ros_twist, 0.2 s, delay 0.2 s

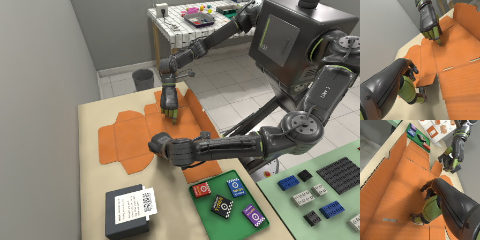R 509 -31 796, 1 0 -100, 26 97 0, 48, tips 16 3 124, 15 90 124, 6 44 74, -10 40 66, -21 39 59. L 606 166 824, 4 -14 -99, -26 95 -15, 24, tips 17 -20 105, 16 -75 108, 6 -44 74, -10 -40 66, -22 -39 60. Base. Camera 684 554 1415, -23 -65 -73, -94 33 1

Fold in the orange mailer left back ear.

right_twist: {linear: {x: 0.001, y: -0.002, z: -0.001}, angular: {x: 0.00, y: 0.00, z: 0.00}}
right_gripper: {position: 0.033}
right_thumb: {thumb_x: 0.000, thumb_y: 0.000, thumb_z: 0.000}
right_index: {index_x: 0.000, index_y: 0.000, index_z: 0.000}
right_middle: {middle_x: 0.000, middle_y: 0.000, middle_z: 0.000}
right_ring: {ring_x: 0.000, ring_y: 0.000, ring_z: 0.000}
right_little: {little_x: 0.000, little_y: 0.000, little_z: 0.000}
left_twist: {linear: {x: 0.004, y: 0.095, z: -0.040}, angular: {x: 0.00, y: 0.00, z: 0.00}}
left_gripper: {position: 0.023}
left_thumb: {thumb_x: 0.000, thumb_y: 0.000, thumb_z: 0.000}
left_index: {index_x: 0.000, index_y: 0.000, index_z: 0.000}
left_middle: {middle_x: 0.000, middle_y: 0.000, middle_z: 0.000}
left_ring: {ring_x: 0.000, ring_y: 0.000, ring_z: 0.000}
left_little: {little_x: 0.000, little_y: 0.000, little_z: 0.000}
cmd_vel: {linear: {x: 0.000, y: 0.000}, angular: {z: 0.00}}
